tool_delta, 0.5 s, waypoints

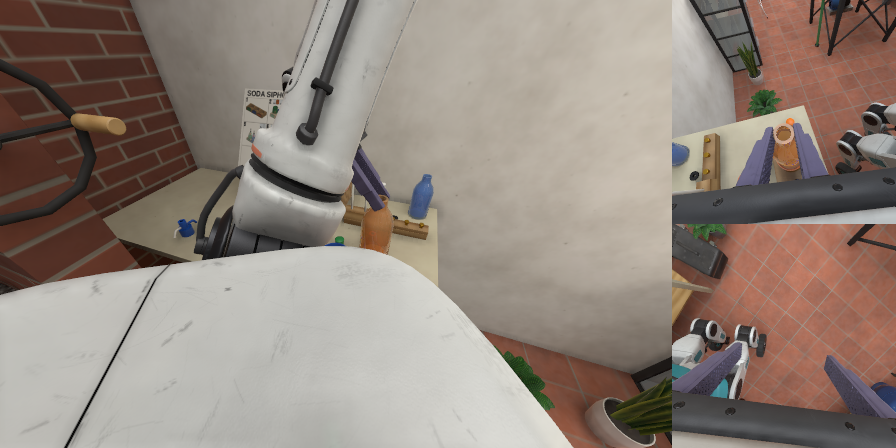R 257 234 -395, 0 100 0, 19 0 -98, 128. L 92 253 402, 58 76 -28, -44 0 -90, 30. Base. Head 79 38. Camera 532, 0 62 78, 100 0 0

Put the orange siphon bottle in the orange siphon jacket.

L473498534500499500487 B500500500
